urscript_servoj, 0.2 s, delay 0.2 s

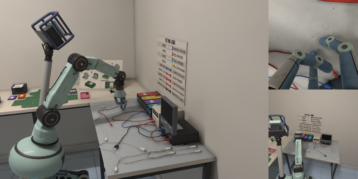R joints -25 17 91 -6 60 20, 468 203 28, 0 0 -100, 99 13 0, 33, tips 0 29 103, 19 12 148, -19 11 148. Torso joints 74. Base. Camera 170 -1496 710, 22 93 -30, 97 -24 -2
servoj([-0.4305, 0.2984, 1.5945, -0.1110, 1.0399, 0.3460])
rq_move(196)
set_thumb([0.000, 0.029, 0.103])
set_index([0.019, 0.012, 0.148])
set_middle([-0.019, 0.011, 0.148])
set_torso([0.074])
set_base([0.000, 0.000, 0.0000])

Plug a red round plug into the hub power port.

servoj([-0.3171, 0.3799, 1.3525, -0.0763, 1.1976, 0.3929])
rq_move(192)
set_thumb([0.000, -0.015, 0.129])
set_index([0.027, 0.015, 0.134])
set_middle([-0.028, 0.016, 0.135])
